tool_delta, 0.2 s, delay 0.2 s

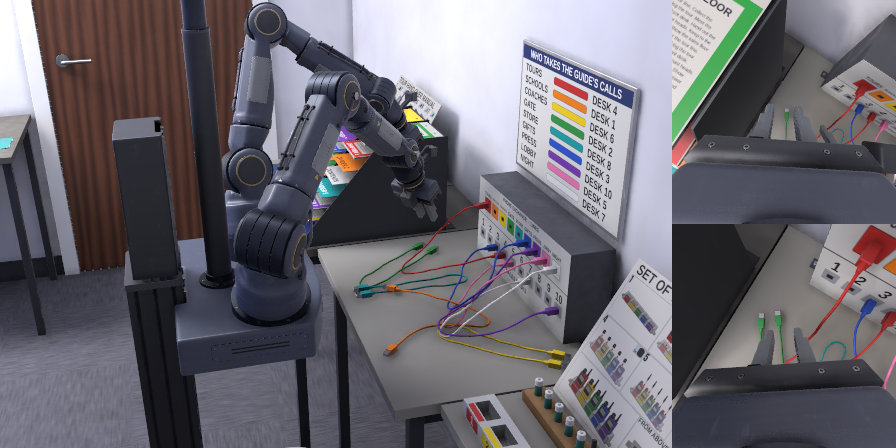R 203 808 1870, 33 87 37, 75 -1 -66, 28. L 174 696 1955, 39 86 33, 65 -1 -76, 28. Base. Camera 938, -1 40 91, 100 3 0

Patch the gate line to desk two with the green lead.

R504488505503501496500 L498489495502499497500 B500500500
